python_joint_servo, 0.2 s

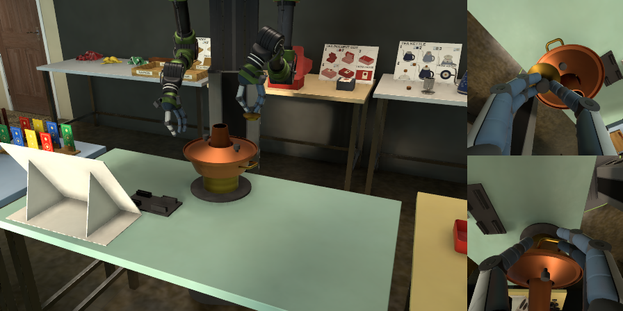R joints -1 -38 128 -6 -45 -152, 320 -195 198, 14 21 -97, -94 34 -6, 38, tips 0 -28 145, 12 27 147, -12 27 147. L joints -11 0 125 30 -97 139, 446 98 333, 0 1 -100, 45 -89 -1, 12, tips 0 14 145, 12 -15 147, -12 -16 147. Torso joints 824. Base. Camera 1799 143 736, -92 -7 -40, -8 100 -1
right.servo_j([-0.022, -0.660, 2.235, -0.100, -0.791, -2.650])
right.gripper.move(0.038)
right.move_thumb(0.000, -0.028, 0.145)
right.move_index(0.012, 0.027, 0.147)
right.move_middle(-0.012, 0.027, 0.147)
left.servo_j([-0.187, 0.000, 2.185, 0.528, -1.701, 2.422])
left.gripper.move(0.012)
left.move_thumb(0.000, 0.014, 0.145)
left.move_index(0.012, -0.015, 0.147)
left.move_middle(-0.012, -0.016, 0.147)
torso.move(0.824)
base.move(0.000, 0.000, 0.000)

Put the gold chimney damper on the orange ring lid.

right.servo_j([-0.021, -0.660, 2.235, -0.098, -0.790, -2.651])
right.move_middle(-0.012, 0.028, 0.146)
left.servo_j([-0.360, 0.039, 2.126, 0.571, -1.709, 2.366])
left.gripper.move(0.000)
left.move_thumb(0.000, 0.003, 0.141)
left.move_index(0.012, -0.005, 0.144)
left.move_middle(-0.012, -0.007, 0.144)
